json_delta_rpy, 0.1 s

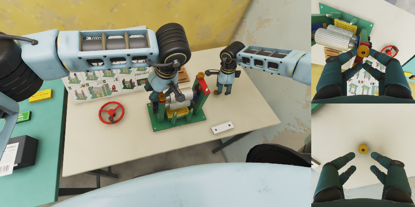R 458 -442 49, -9 -19 -98, 91 -41 0, 34, tips 19 -25 131, 19 25 131, -19 25 131, -19 -26 131. L 395 -98 228, 18 5 -98, -30 95 0, 21, tips 18 18 131, 19 -18 131, -19 -8 128, -19 6 127. Base. Camera 119 -18 649, 48 -11 -87, -23 -97 0

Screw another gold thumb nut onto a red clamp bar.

{"right": {"position": {"x": 0.3, "y": 0.0, "z": -8.1}, "rotation": {"roll": 0.0, "pitch": 0.0, "yaw": -0.3}, "grip": 0.26, "thumb": {"thumb_x": 0.0, "thumb_y": 4.1, "thumb_z": 0.0}, "index": {"index_x": 0.0, "index_y": -5.2, "index_z": 0.0}, "middle": {"middle_x": 0.0, "middle_y": -4.5, "middle_z": 0.0}, "ring": {"ring_x": 0.0, "ring_y": 4.1, "ring_z": 0.0}}, "left": {"position": {"x": 0.0, "y": 0.0, "z": 1.0}, "grip": 0.18, "thumb": {"thumb_x": 0.0, "thumb_y": 3.0, "thumb_z": 0.0}, "index": {"index_x": 0.0, "index_y": -5.1, "index_z": 1.0}, "middle": {"middle_x": 0.0, "middle_y": -2.1, "middle_z": 0.0}, "ring": {"ring_x": 0.0, "ring_y": 2.1, "ring_z": 0.0}}}
